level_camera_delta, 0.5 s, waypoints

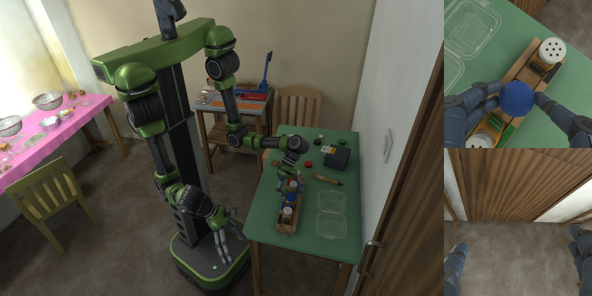R -50 850 551, 44 72 -54, -36 -41 -84, 126, tips 0 -75 146, 12 74 147, -12 74 147. L 202 975 878, 10 91 -39, -98 1 -22, 39, tips 0 28 145, 12 -28 147, -12 -29 146. Base. Camera 1091, -7 61 79, 99 11 0

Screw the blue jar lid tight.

R500500500i500500500m500500500 L499503498504403499503t500502500i500498500m500499500 B500500500
